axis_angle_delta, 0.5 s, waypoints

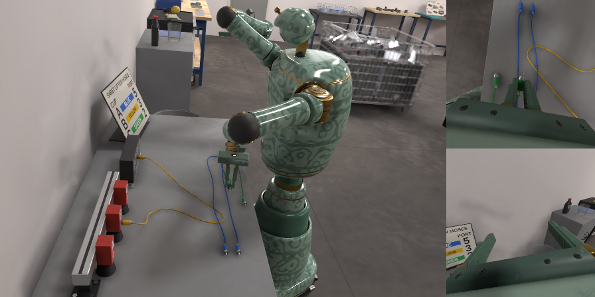R 286 -584 461, 83 -53 -16, -49 -84 24, 110. L 314 257 75, 8 51 -86, 99 -14 1, 14. Base. Camera 514 1323 813, -13 -87 -48, -99 9 10

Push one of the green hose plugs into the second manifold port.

right position: 0.0 0.0 0.0
left position: 11.9 -7.3 2.2; rotation: 0.02 0.00 -1.00 34.5; gripper: 0.0
